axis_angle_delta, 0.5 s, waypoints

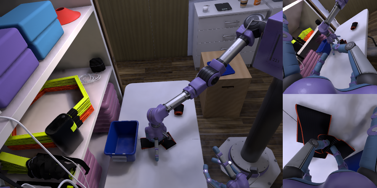R 762 -315 21, 7 -5 -100, 83 -55 9, 10, tips 0 -14 179, 146 0 158, 0 15 180, -146 0 157. L 703 78 260, 0 -100 -9, -100 0 0, 30, tips 0 25 179, 146 0 157, 0 -25 179, -146 0 157. Camera 1078 303 1140, -30 -66 -69, -83 54 -15

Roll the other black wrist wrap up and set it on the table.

right position: 0.0 0.0 -0.1; rotation: 0.37 0.93 0.06 0.1; gripper: 0.0; thumb: 0.0 0.9 -0.1; index: 0.0 0.0 0.0; middle: 0.0 -0.6 -0.1; ring: 0.0 0.0 0.0
left position: 0.0 0.0 0.0; index: 0.1 0.0 0.0; middle: 0.0 0.0 0.0; ring: 0.0 0.0 0.0
